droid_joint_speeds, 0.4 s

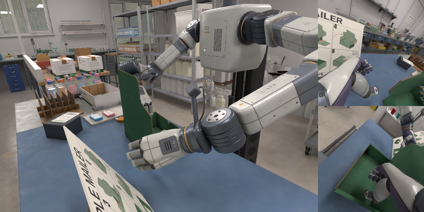R joints 47 16 -53 90 66 -84 -38, 496 21 91, 1 -11 -99, -7 99 -11, 36, tips 15 21 124, 21 72 126, 4 73 125, -13 73 122, -28 75 109. L joints 70 69 -97 81 -9 28 151, 602 321 146, 5 -84 -53, -100 -7 0, 49, tips 15 -15 124, 21 -79 125, 4 -78 125, -13 -79 122, -28 -81 109. Torso joints 778. Base. Camera 743 761 428, -37 -86 -35, -91 41 -5

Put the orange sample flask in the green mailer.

[0.01, 0.13, 0.08, 0.26, 0.03, -0.10, 0.21, 0.37, 0.000, -0.030, 0.000, 0.000, 0.030, 0.000, 0.000, 0.032, 0.000, 0.000, 0.029, 0.001, 0.000, 0.030, 0.000, 0.00, 0.00, 0.00, 0.01, 0.00, -0.01, 0.00, 0.49, 0.000, 0.000, 0.000, 0.000, 0.000, 0.000, 0.000, 0.000, 0.000, 0.000, 0.000, 0.000, 0.000, 0.000, 0.000, 0.000, 0.000, 0.000, 0.000]
